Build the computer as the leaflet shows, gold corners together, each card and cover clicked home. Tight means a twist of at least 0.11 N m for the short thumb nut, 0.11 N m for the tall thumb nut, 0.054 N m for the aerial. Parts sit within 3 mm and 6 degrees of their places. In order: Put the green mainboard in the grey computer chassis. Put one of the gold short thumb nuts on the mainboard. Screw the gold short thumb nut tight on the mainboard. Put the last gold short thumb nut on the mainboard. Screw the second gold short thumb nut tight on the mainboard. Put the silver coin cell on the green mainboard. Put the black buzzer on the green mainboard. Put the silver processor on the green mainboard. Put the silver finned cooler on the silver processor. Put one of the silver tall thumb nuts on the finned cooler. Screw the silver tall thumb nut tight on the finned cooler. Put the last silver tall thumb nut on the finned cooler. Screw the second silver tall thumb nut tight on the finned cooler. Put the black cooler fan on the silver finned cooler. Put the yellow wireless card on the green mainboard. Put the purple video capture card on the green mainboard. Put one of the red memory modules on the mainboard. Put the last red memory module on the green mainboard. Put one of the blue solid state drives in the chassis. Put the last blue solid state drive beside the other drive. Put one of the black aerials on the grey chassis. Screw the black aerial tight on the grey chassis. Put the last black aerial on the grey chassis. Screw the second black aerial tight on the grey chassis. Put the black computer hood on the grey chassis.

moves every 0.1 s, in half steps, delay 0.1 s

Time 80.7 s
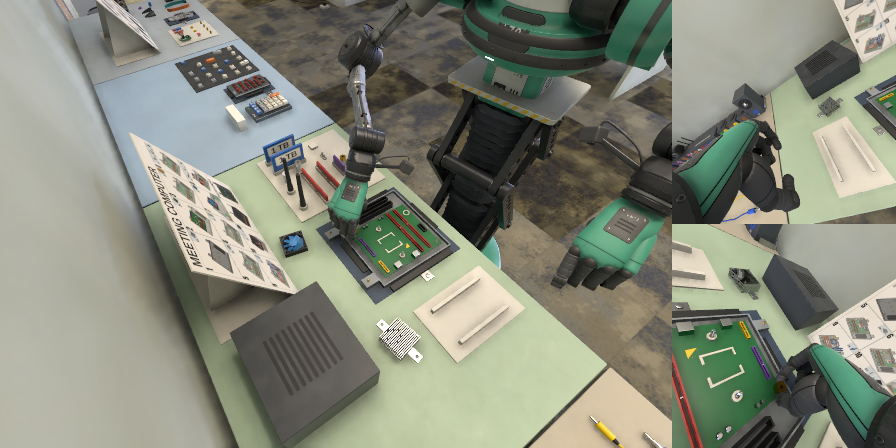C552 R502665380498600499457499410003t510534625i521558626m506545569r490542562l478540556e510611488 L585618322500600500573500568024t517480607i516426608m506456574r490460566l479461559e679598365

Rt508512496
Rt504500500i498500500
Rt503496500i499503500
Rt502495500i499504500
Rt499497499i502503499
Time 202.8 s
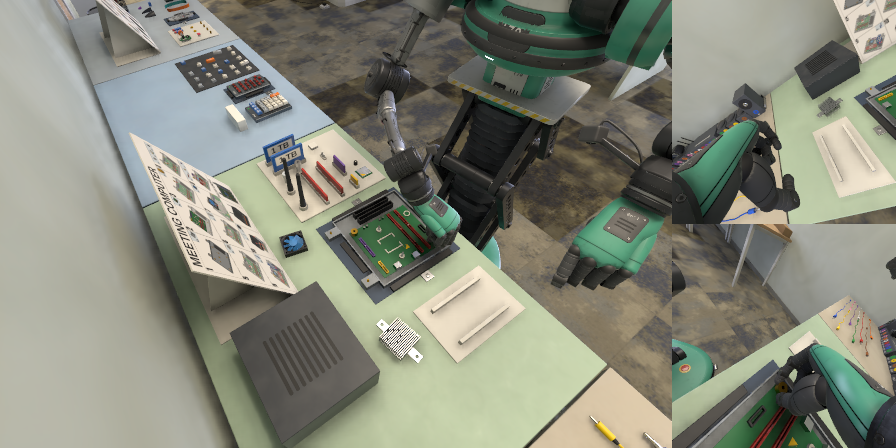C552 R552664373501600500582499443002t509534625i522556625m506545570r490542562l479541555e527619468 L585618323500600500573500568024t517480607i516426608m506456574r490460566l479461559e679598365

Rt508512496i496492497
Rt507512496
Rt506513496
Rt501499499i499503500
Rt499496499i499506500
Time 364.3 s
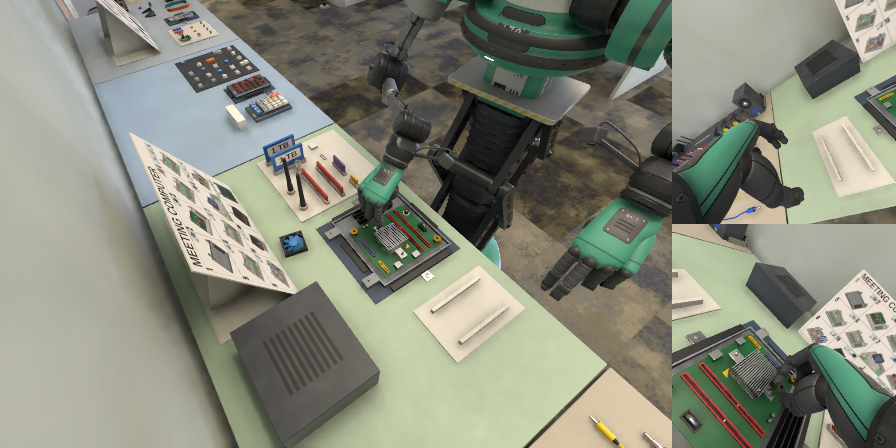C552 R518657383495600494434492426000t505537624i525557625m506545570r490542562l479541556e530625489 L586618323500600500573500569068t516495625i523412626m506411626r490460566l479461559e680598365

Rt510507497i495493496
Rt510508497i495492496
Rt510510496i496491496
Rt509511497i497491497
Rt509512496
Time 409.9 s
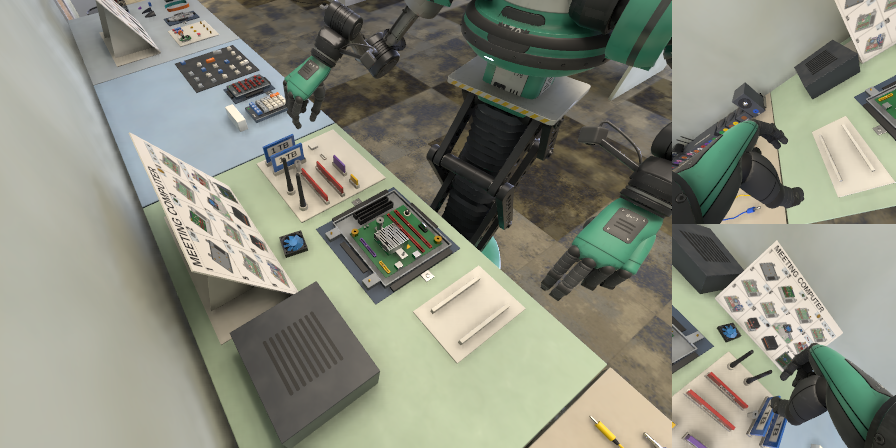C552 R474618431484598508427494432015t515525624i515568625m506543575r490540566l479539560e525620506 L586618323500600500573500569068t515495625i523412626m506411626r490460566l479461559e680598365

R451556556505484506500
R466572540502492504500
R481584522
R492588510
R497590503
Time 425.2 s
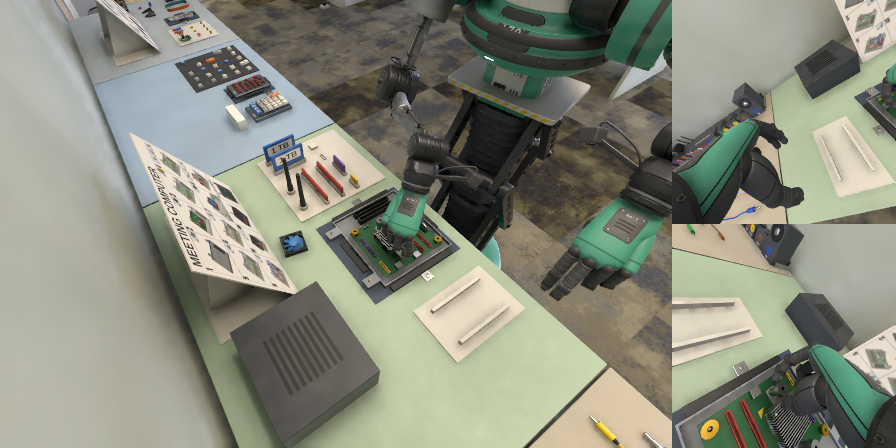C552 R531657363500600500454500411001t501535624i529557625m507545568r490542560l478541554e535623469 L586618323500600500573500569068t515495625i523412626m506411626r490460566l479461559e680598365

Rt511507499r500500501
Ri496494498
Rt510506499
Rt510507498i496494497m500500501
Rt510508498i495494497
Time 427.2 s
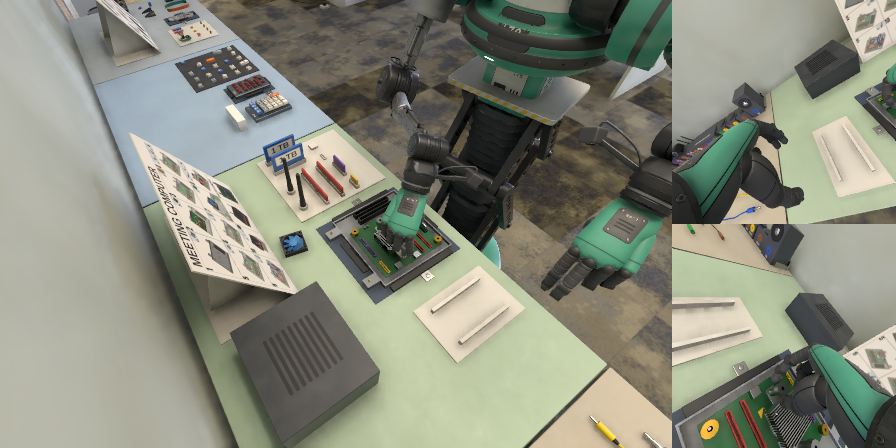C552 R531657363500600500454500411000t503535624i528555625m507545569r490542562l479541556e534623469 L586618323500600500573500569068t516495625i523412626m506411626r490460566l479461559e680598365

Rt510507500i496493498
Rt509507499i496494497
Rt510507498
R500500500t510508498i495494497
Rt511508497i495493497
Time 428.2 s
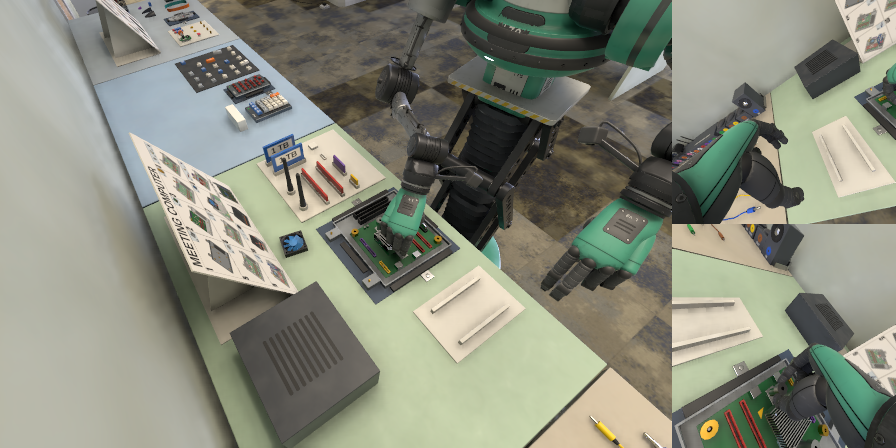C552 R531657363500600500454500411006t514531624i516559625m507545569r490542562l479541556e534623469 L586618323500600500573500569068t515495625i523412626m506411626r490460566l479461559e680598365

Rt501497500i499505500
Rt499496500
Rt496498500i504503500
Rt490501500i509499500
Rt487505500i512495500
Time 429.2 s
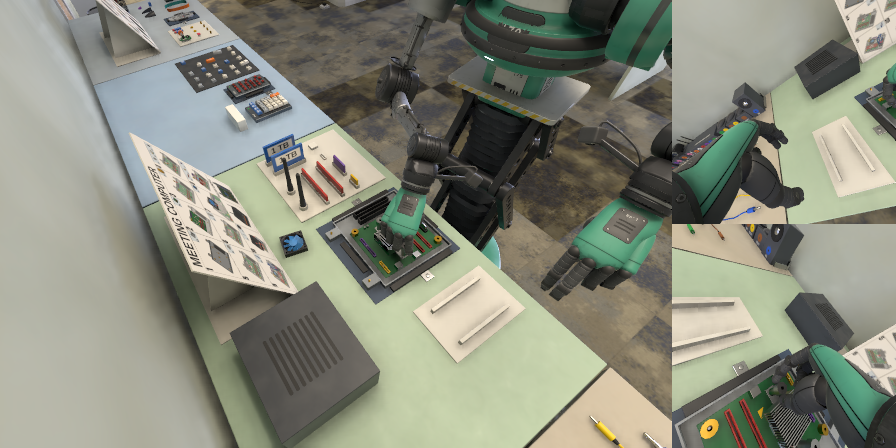C552 R531657363500600500454500411000t503536624i527554625m507545569r490542562l479541556e534623469 L586618323500600500573500569068t515495625i523412626m506411626r490460566l479461559e680598365

Rt510507499i496494498
Rt510507498i496494497
Rt510508498i495494497
Rt511509497
Rt511509497i496492496
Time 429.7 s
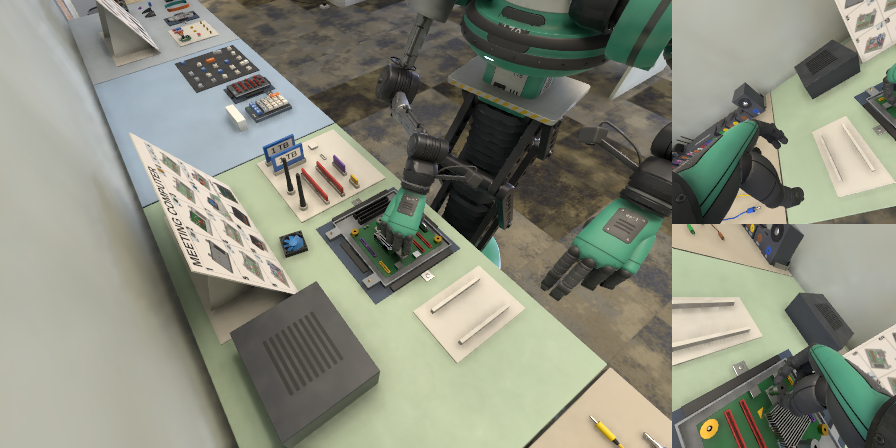C552 R531657363500600500454500411002t507534625i523557625m507545569r490542562l479541556e534623469 L586618323500600500573500569068t515495625i523412626m506411626r490460566l479461559e680598365

Ri496492496
Rt509511496i496491496
Rt508512496
Rt503500499i498501500
Rt502497500i500504500
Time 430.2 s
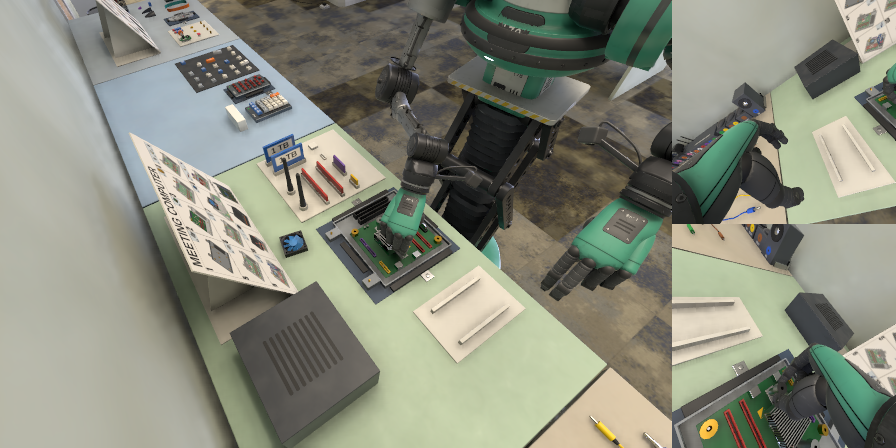C552 R531657363500600500454500411005t515532624i516559625m507545569r490542562l479541556e534623469 L585618323500600500573500569068t516495625i523412626m506411626r490460566l479461559e680598365

Rt501496500i499505500
Rt499497500i502504500
Rt493499500i507501500
Rt488504500i512496500
Rt487507500i511493500
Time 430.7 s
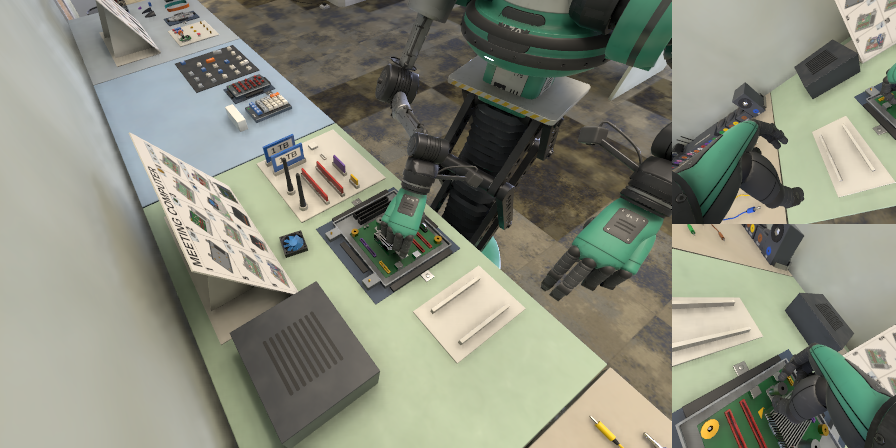C552 R531657363500600500454500411011t511528624i520564625m507545569r490542562l479541556e534623469 L586618323500600500573500569068t516495625i523412626m506411626r490460566l479461559e680598365

Rt493508500i506493500
Rt501509499i499492498
Rt508511498i495490497
R500500500t509510498i494489497
Rt510506499i496494498
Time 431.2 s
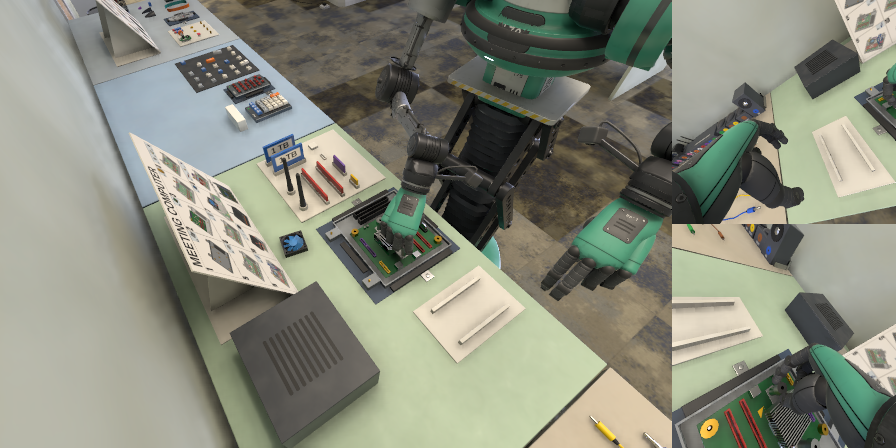C552 R531657363500600500454500411000t504537624i526554624m507545569r490542562l479541556e534623469 L586618323500600500573500569068t515495625i523412626m506411626r490460566l479461559e680598365

hold
Rt510507499i496494497
Rt511508498i496494497
Ri495493497
Rt511509497i495493497
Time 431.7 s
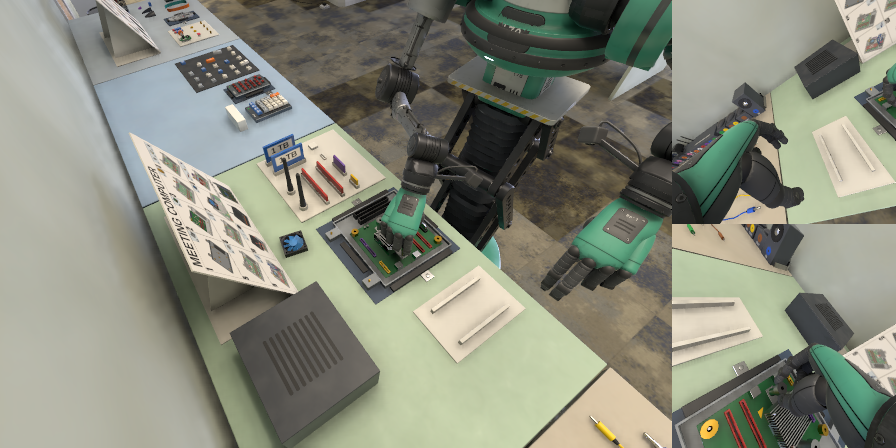C552 R531657363500600500454500411001t506534624i523556625m507545569r490542562l479541556e534623469 L586618323500600500573500569068t515495625i523412626m506411626r490460566l479461559e680598365

Rt511510496
Ri498491496
Rt509512496
Rt504499500i498503500
Rt503496500i499505500
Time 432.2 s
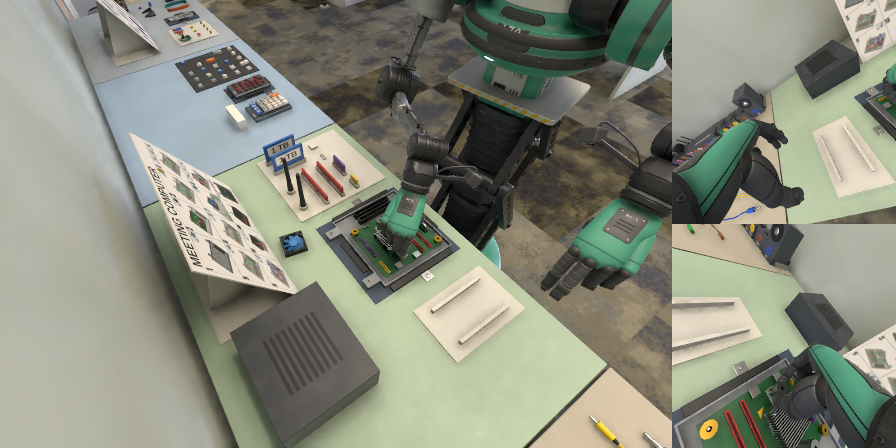C552 R531657363500600500454500411006t514531624i516559625m507545569r490542562l479541556e534623469 L585618323500600500573500569068t515495625i523412626m506411626r490460566l479461559e680598365

Rt501496500
Rt495498500i505502500
Rt489502500i510499500
Rt486506500i512495500
Rt491508500i509493500
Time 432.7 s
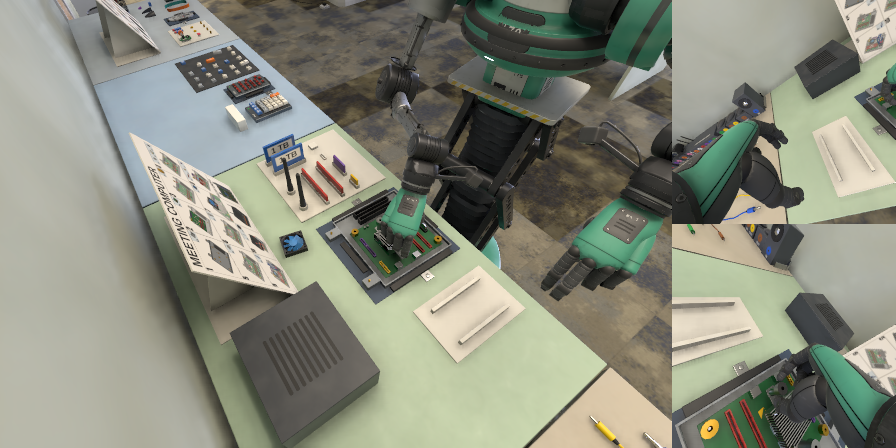C552 R531657363500600500454500411010t508529624i523563625m507545569r490542562l479541556e534623469 L586618323500600500573500569068t515495625i523412626m506411626r490460566l479461559e680598365

Rt498508499i502492499
Rt506510499i496490498
Rt509511499i493489497
Rt510507500i495493498
Rt510507499
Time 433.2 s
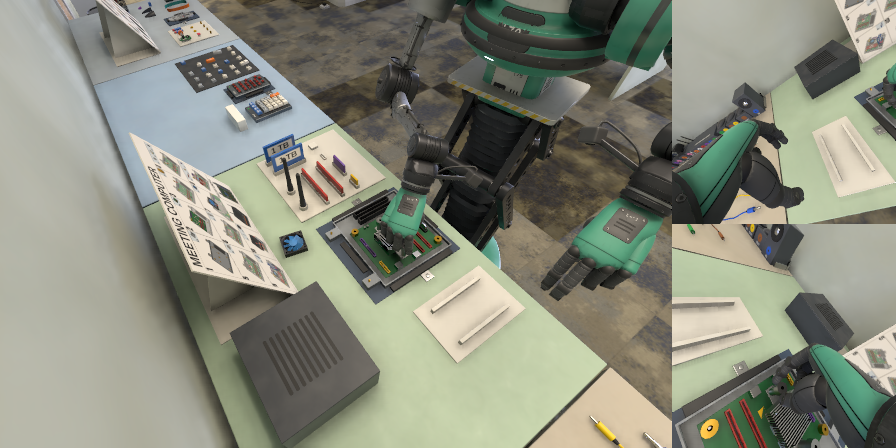C552 R531657363500600500454500411000t504536625i525554625m507545569r490542562l479541556e534623469 L586618323500600500573500569068t516495625i523412626m506411626r490460566l479461559e680598365

Rt510507498i497494497
Rt510507498i496494497
Rt511508497i495493496
Rt511509497
Rt511510496i496491496
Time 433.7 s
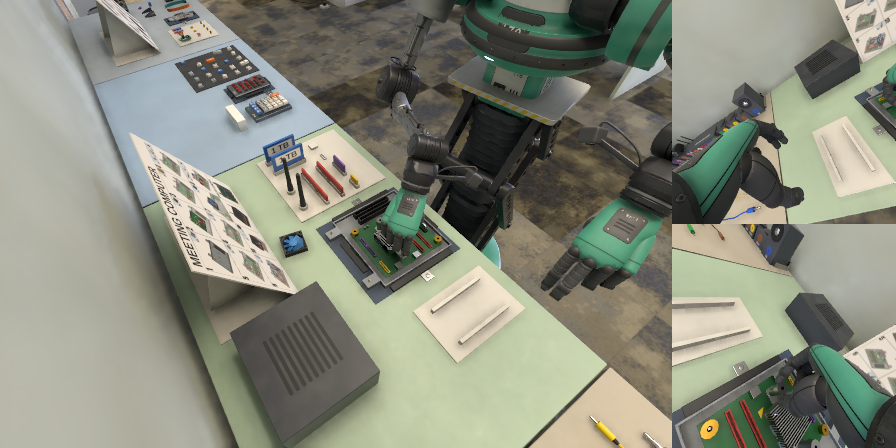C552 R531657363500600500454500411003t507533624i521558625m507545569r490542562l479541556e534623469 L586618323500600500573500569068t516495625i523412626m506411626r490460566l479461559e680598365

Rt510511497
Rt509512497
Rt504500500i498501500
Rt503497499i499504500
Rt501496499i499505500
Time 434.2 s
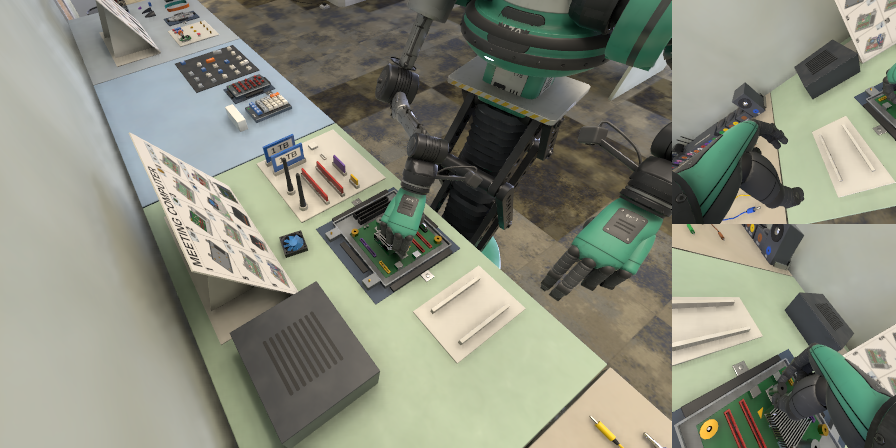C552 R531657363500600500454500411007t515530625i516561625m507545569r490542562l479541556e534623469 L585618323500600500573500569068t516495625i523412626m506411626r490460566l479461559e680598365

Rt497498500i502503500
Rt491501500i508500500
Rt487505500i512496500
Rt488507500i511494500
Rt495508500i505493500
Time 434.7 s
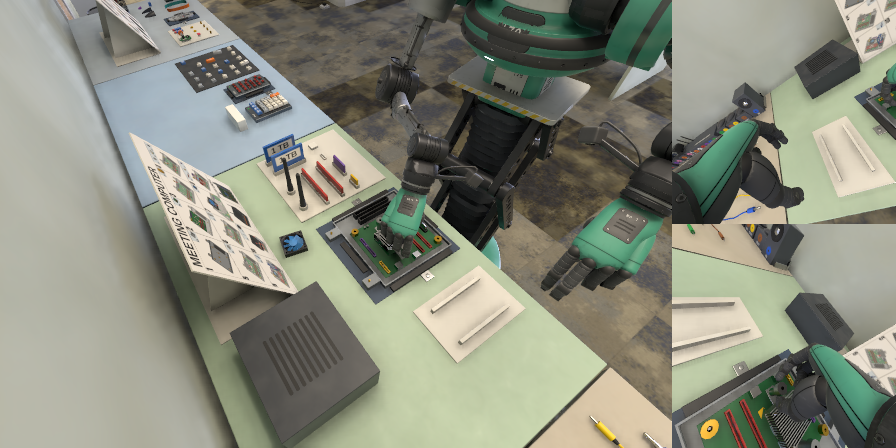C552 R531657363500600500454500411008t505530624i526562625m507545569r490542562l479541556e534623469 L586618323500600500573500569068t516495625i523412626m506411626r490460566l479461559e680598365

Rt503509499i498491498
Rt509511499i494489497
Rt511508499
hold
Rt510507499i497494498
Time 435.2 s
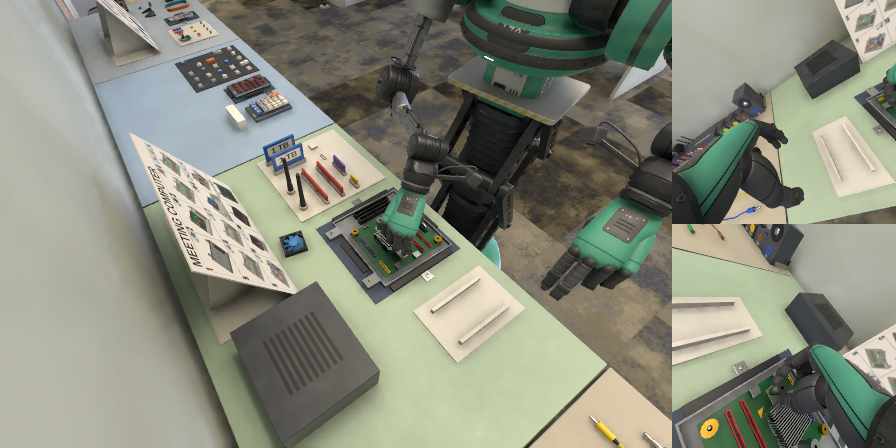C552 R531657363500600500454500411000t504536624i525554625m507545569r490542562l479541556e534623469 L586618323500600500573500569068t516495625i523412626m506411626r490460566l479461559e680598365

Rt510507498i496494497
Rt510508497i495493496
Rt511509497i495493496
Ri496492497
Rt510511497i497491497
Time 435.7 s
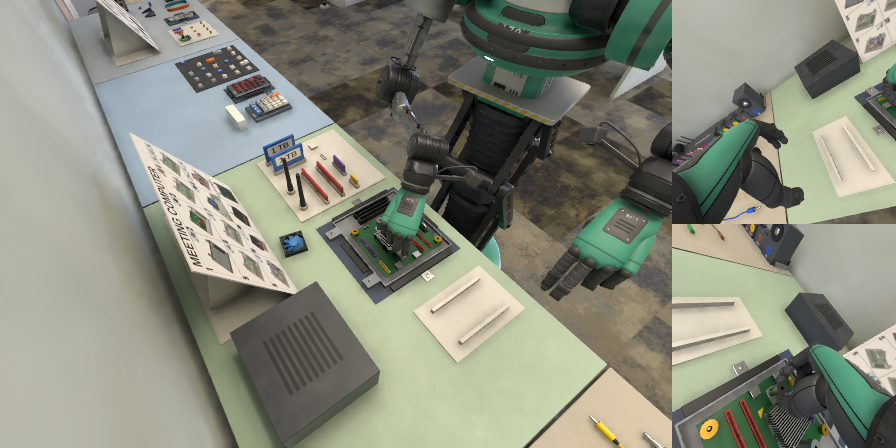C552 R531657363500600500454500411003t509533624i520558625m507545569r490542562l479541556e534623469 L586618323500600500573500569068t515495625i523412626m506411626r490460566l479461559e680598365

Rt509512496
Rt504500500i497501500
Rt503498500i498503500
Rt502496499i498505499
Rt500497499i501504499
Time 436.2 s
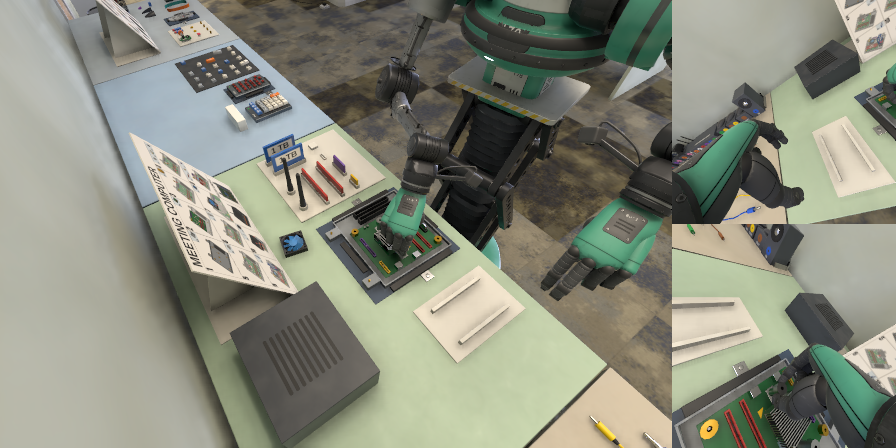C552 R531657363500600500454500411008t515530625i515561626m507545569r490542562l479541556e534623469 L586618323500600500573500569068t515495625i523412626m506411626r490460566l479461559e680598365

Rt494499500i506502500
Rt489503500i511498500
Rt487506500i512494500
Rt492507500i508493500
Rt500508499i501492499
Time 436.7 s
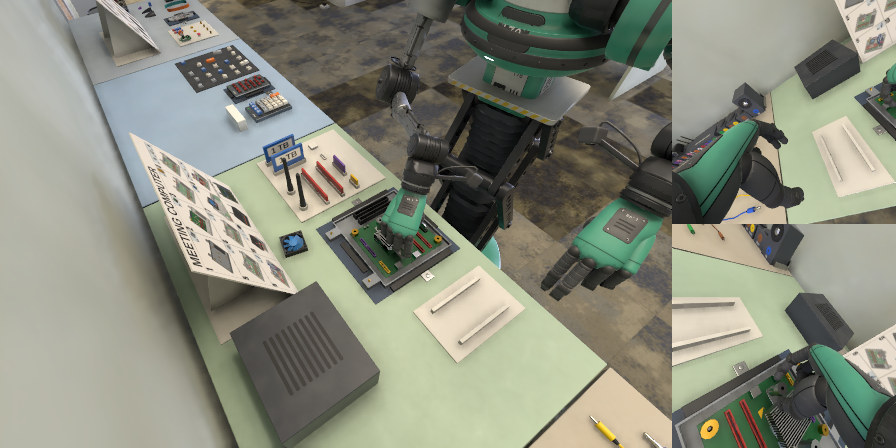C552 R531657363500600500454500411006t503532624i528560625m507545569r490542562l479541556e534623469 L586618323500600500573500569068t516495625i523412626m506411626r490460566l479461559e680598365

Rt506510499i495490498
Rt509511499i493489497
Rt510507499i496493498
R500500500i497494498
Rt510507498i496494497
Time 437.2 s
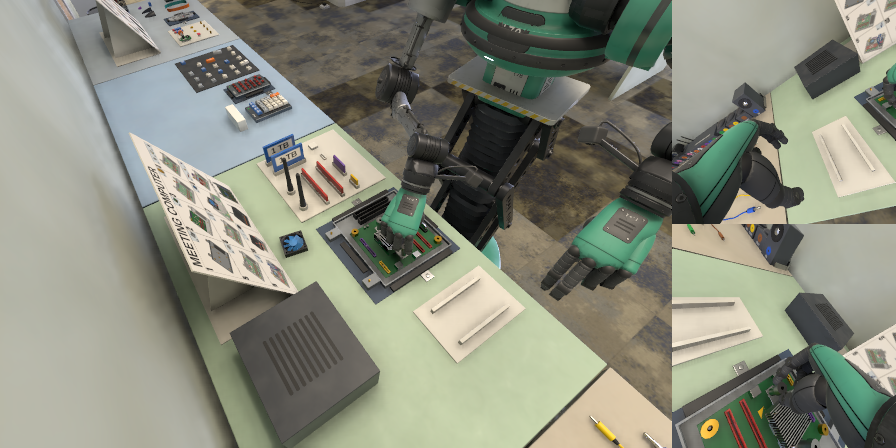C552 R531657363500600500454500411000t504536624i525554625m507545569r490542562l479541556e534623469 L586618323500600500573500569068t516495625i523412626m506411626r490460566l479461559e680598365

Rt510507498
Rt510508497i495493496
Rt511509497i496492496
Rt511510497i496492497
hold
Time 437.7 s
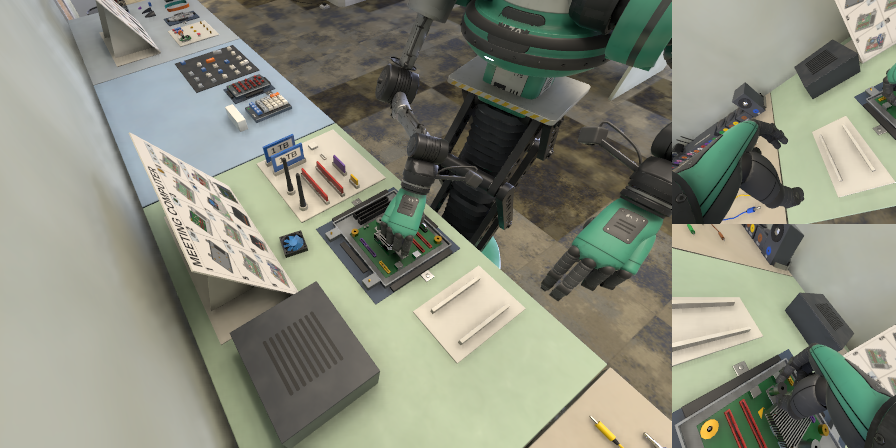C552 R531657363500600500454500411004t510532624i519558625m507545569r490542562l479541556e534623469 L586618323500600500573500569068t516495625i523412626m506411626r490460566l479461559e680598365

hold
Rt504499500i498502500
Rt503496500i498504500
Rt502496499i499504499
Rt496497499i503503499
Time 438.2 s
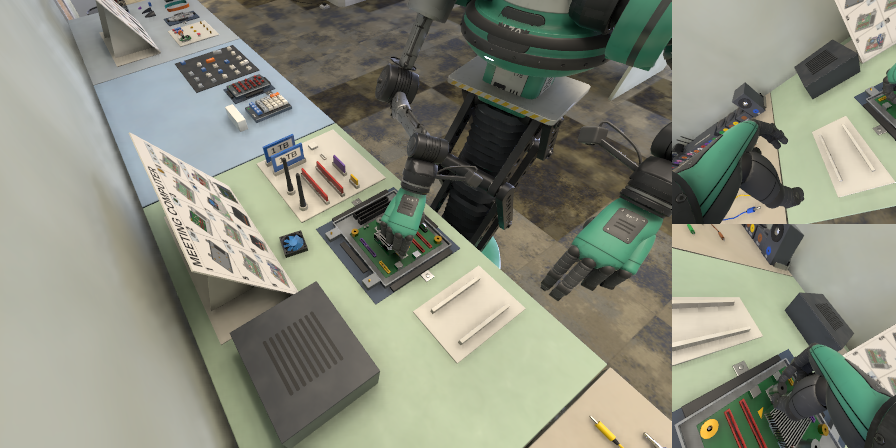C552 R531657363500600500454500411009t516530625i516562626m507545569r490542562l479541556e534623470 L586618323500600500573500569068t515495625i523412626m506411626r490460566l479461559e680598365

Rt490501500i509500500
Rt486505500i512496500
Rt489507500i511493500
Rt497508500i504492500
Rt505510499i497490498
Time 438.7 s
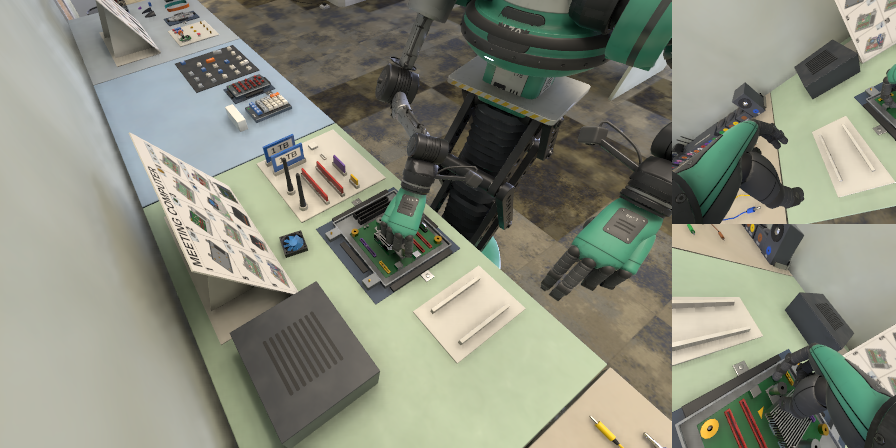C552 R531657363500600500454500411004t501533624i529559625m507545569r490542562l479541556e534623470 L586618323500600500573500569068t515495625i523412626m506411626r490460566l479461559e680598365

Rt509511499i493489497
Rt510507499
Ri496494498
Rt509507499i496494497
Rt510507498i496493497
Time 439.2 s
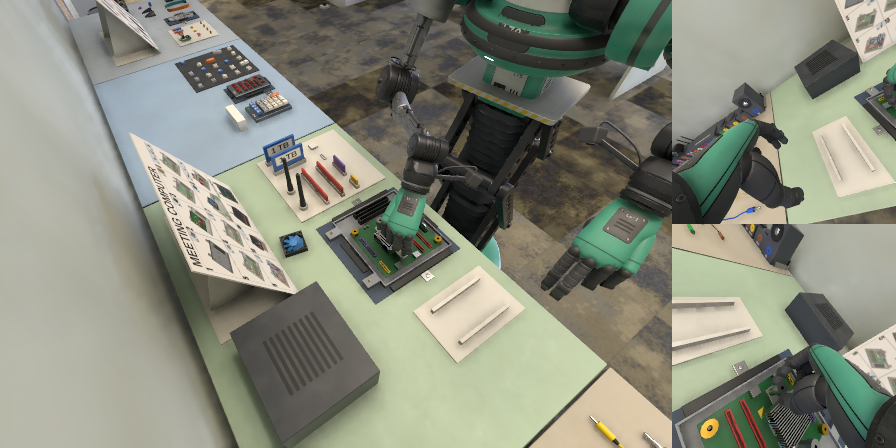C552 R531657363500600500454500411000t505536624i525555625m507545569r490542562l479541556e534623470 L586618323500600500573500569068t515495625i523412626m506411626r490460566l479461559e680598365

Rt511508497i496493496
Rt511509497i495492496
Rt511510497
Rt510511497i496491497
Rt509512497
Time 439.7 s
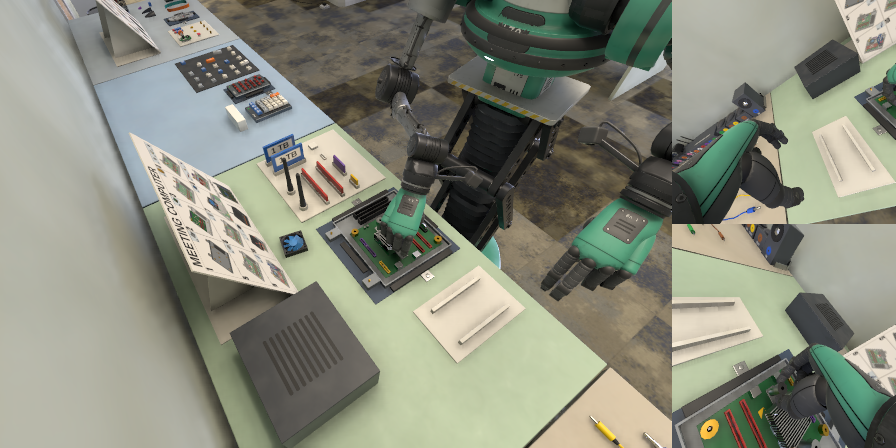C552 R531658363500600500454500411005t510532624i518559625m507545569r490542562l479541556e534623469 L586618323500600500573500569068t516495625i523412626m506411626r490460566l479461559e680598365

Rt505500500i498501500
Rt503497499i499503499
Rt501496499i499504499
Rt498497499i502503499
Rt492500500i507501500
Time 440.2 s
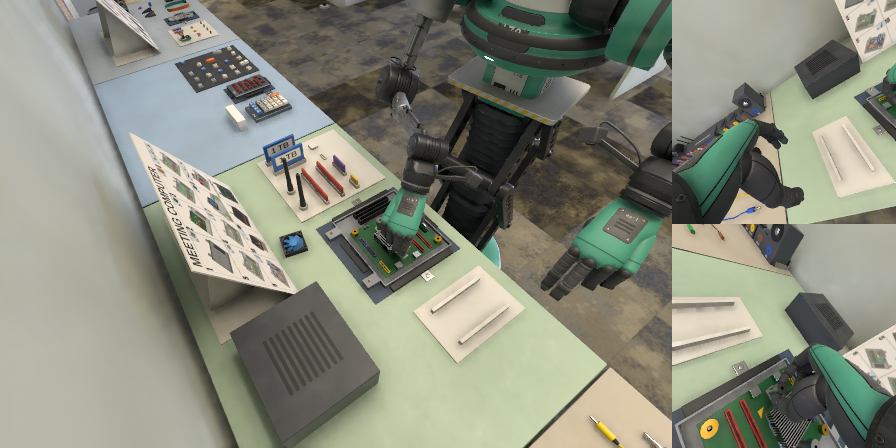C552 R531657363500600500454500411010t516528624i515563625m507545569r490542562l479541556e534623470 L586618323500600500573500569068t516495625i523412626m506411626r490460566l479461559e680598365

Rt488504500i512497500
R500500500t488507500i512494500
Rt493507500i506493500
Rt501509500i499491499
Rt507511499i494489498
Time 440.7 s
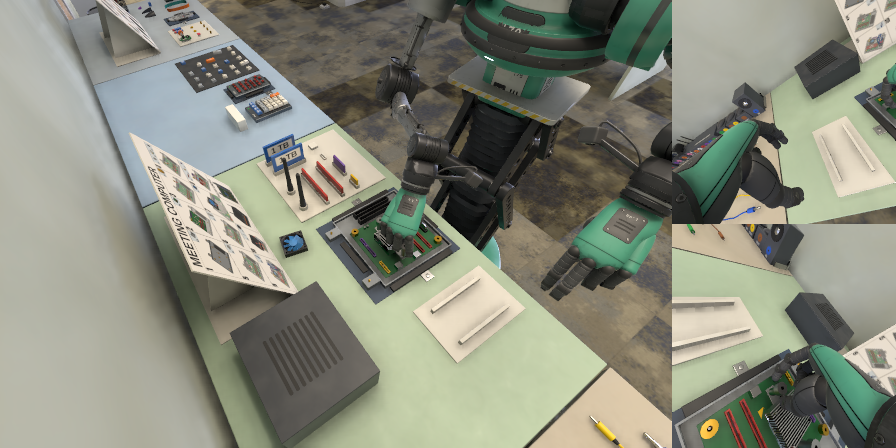C552 R531658363500600500454500411002t501534624i529558625m507545569r490542562l479541556e534623469 L586618323500600500573500569068t516495625i523412626m506411626r490460566l479461559e680598365

Rt510511498i494489497
Rt510507499i496494498
Rt511506499
Ri496494497
Rt511508498i496494497
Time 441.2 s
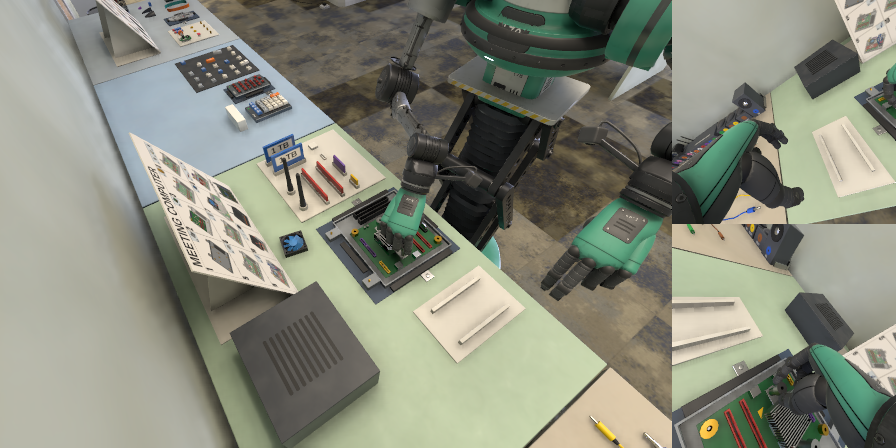C552 R531658363500600500454500411000t505535625i525555625m507545569r490542562l479541556e534623470 L586618323500600500573500569068t515495625i523412626m506411626r490460566l479461559e680598365

Rt511509497i495493496
Rt511510496i496492496
Ri496491496
Rt509511496
Ri499490497
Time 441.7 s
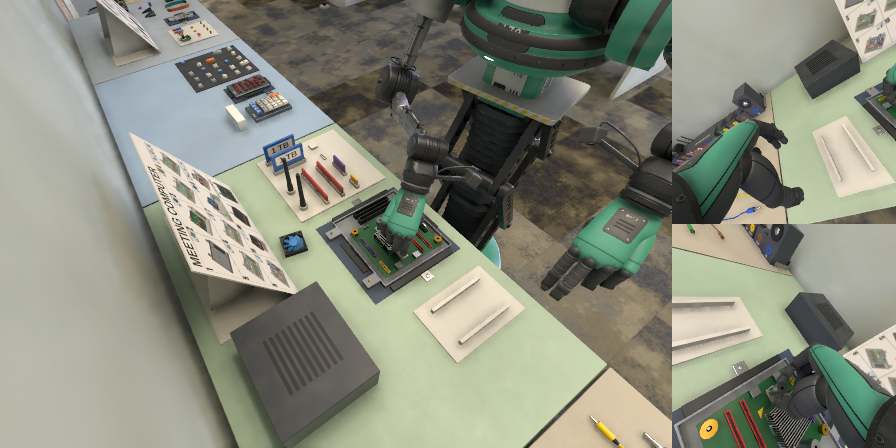C552 R531658363500600500454500411005t512532624i518559625m507545569r490542562l479541556e534623469 L585618323500600500573500569068t515495625i523412626m506411626r490460566l479461559e680598365

Rt503499500i498503500
Rt502496500i499505500
Rt500496500i500505500
Rt495498500i505502500
Rt489502500i510498500
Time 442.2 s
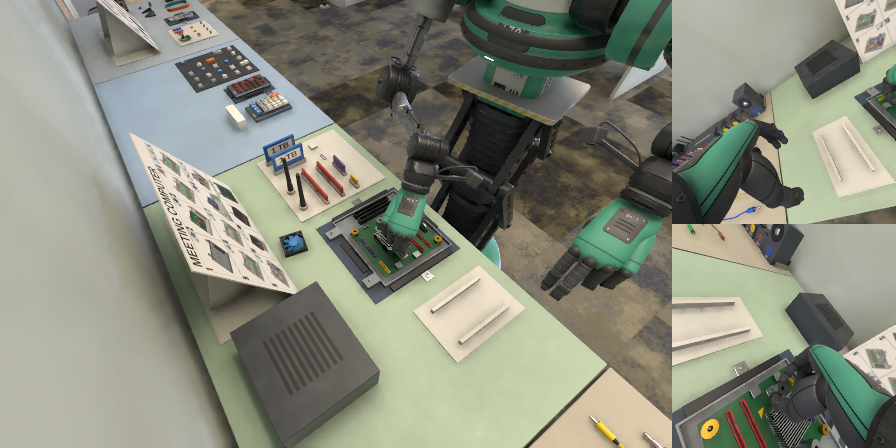C552 R531658363500600500454500411011t515528624i516564625m507545569r490542562l479541556e534623469 L586618323500600500573500569068t516495625i523412626m506411626r490460566l479461559e680598365

Rt487506500i512495500
Rt491507500i509493500
Rt498508499i502493499
Rt506510499i496490498
Rt509511499i493489497
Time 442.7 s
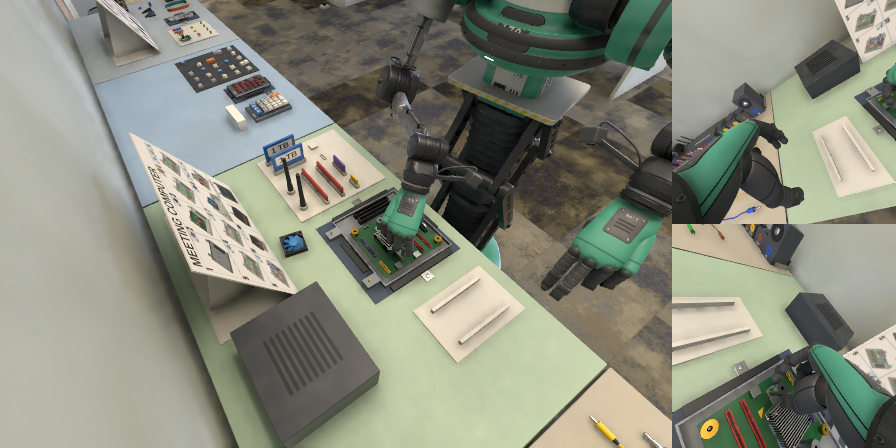C552 R531658363500600500454500411000t502536624i528556625m507545569r490542562l479541556e534623469 L586618323500600500573500569068t515495625i523412626m506411626r490460566l479461559e680598365

Rt510507499i495493498
hold
Rt510507498i497494497
Rt510507498i496494497
Rt511508497
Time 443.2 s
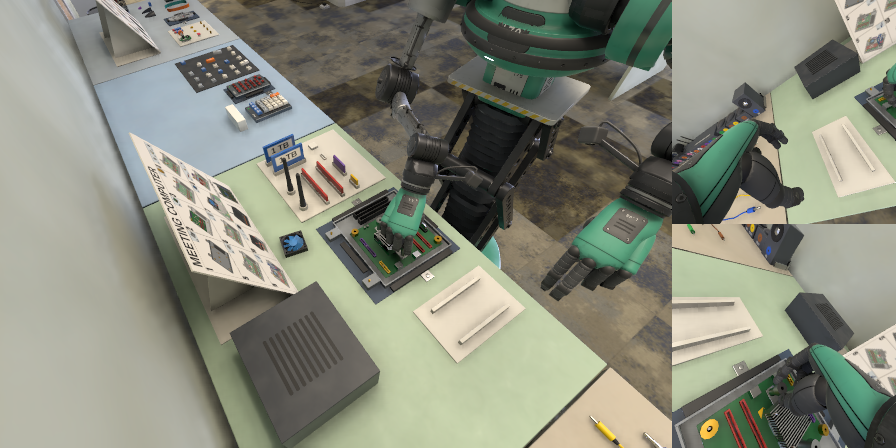C552 R531658363500600500454500411000t505535624i524555625m507545569r490542562l479541556e534623469 L586618323500600500573500569068t515495625i523412626m506411626r490460566l479461559e680598365

Rt511509497i495493496
Rt511510497
Rt510511497
Ri499490497
Rt504500499i498501500
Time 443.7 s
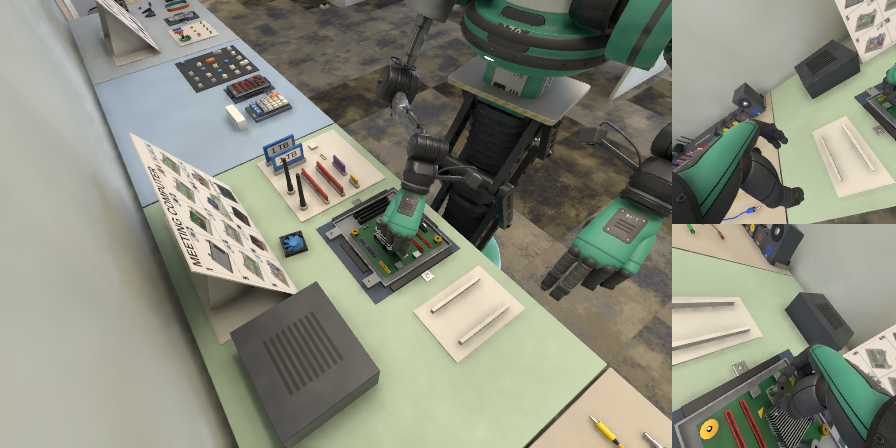C552 R531658363500600500454500411005t512532624i517559625m507545569r490542562l479541556e534623469 L586618323500600500573500569068t515495625i523412626m506411626r490460566l479461559e680598365

Rt503497499i498504500
Rt502496500i499504500
Rt498497500i503503500
Rt492500500i508500500
Rt487504500i512496500
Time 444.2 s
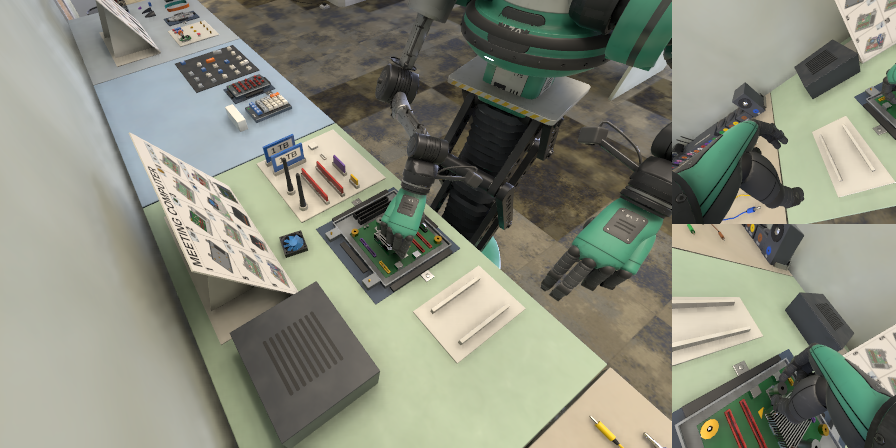C552 R531658363500600500454500411011t514528624i517564625m507545569r490542562l479541556e534623469 L586618323500600500573500569068t516495625i523412626m506411626r490460566l479461559e680598365

Rt488507500i511494500
Rt495508500i505493499
Rt503509499i498491498
Rt508511499i494489497
Rt510507499
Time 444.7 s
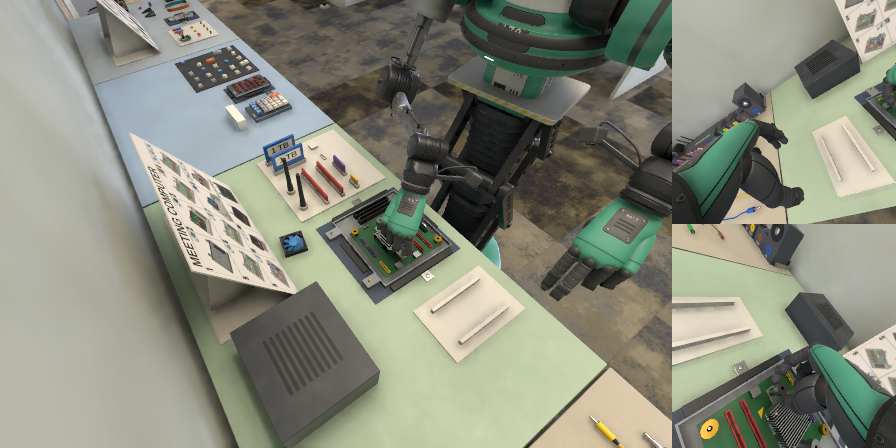C552 R531658363500600500454500411000t503536624i527554624m507545569r490542562l479541556e534623469 L586618323500600500573500569068t516495625i523412626m506411626r490460566l479461559e680598365

Ri496494498
Rt510507499i496494498
Rt510507498i496494497
Rt510508498i495493497
Rt511509497i495493496
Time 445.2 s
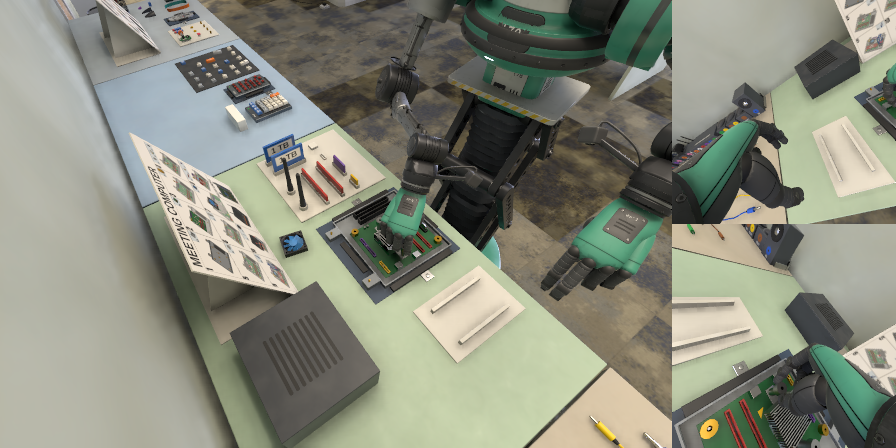C552 R531657363500600500454500411001t506535624i524556625m507545569r490542562l479541556e534623469 L586618323500600500573500569068t516495625i523412626m506411626r490460566l479461559e680598365

Rt511509497i495492496
Rt511511496
Ri498490497
Rt505500500i498501500
Rt503498500i498503500
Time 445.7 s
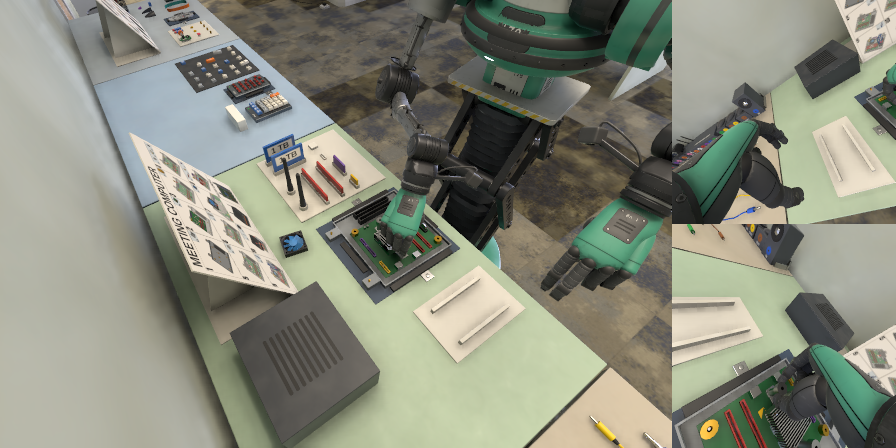C552 R531658363500600500454500411006t514531624i516560625m507545569r490542562l479541556e534623469 L586618323500600500573500569068t515495625i523412626m506411626r490460566l479461559e680598365

Rt502496500i499505500
Rt500497500i501503500
Rt494499500i506501500
Rt488503500i511497500
Rt487507500i512494500
